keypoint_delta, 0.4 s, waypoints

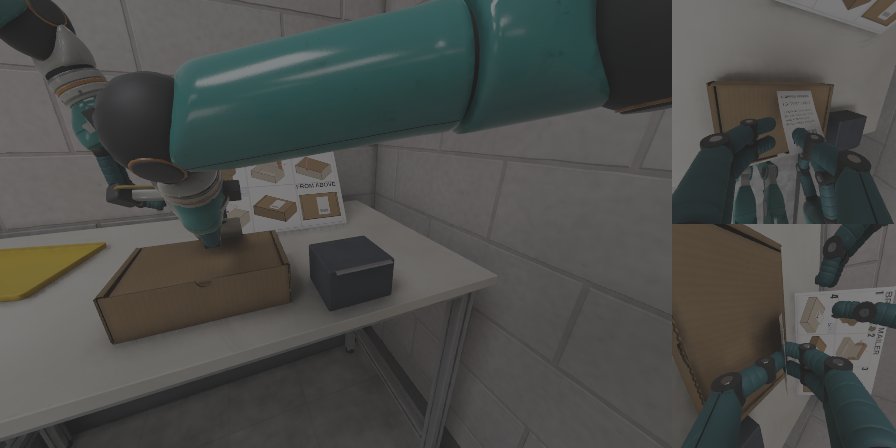R -193 135 370, -29 58 76, -20 -81 54, 0, tips 0 -5 144, 12 5 146, -12 6 146. L -273 96 395, 37 92 15, 86 -40 32, 17, tips 0 18 145, 12 -17 146, -12 -17 146. Base. Camera 274, 0 35 94, 100 0 0

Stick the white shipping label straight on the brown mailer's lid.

R506520485501501500501501500t500525484i500476487m500480489 L500501500504498501496501498t500500500i500499500m500500500 B500500500
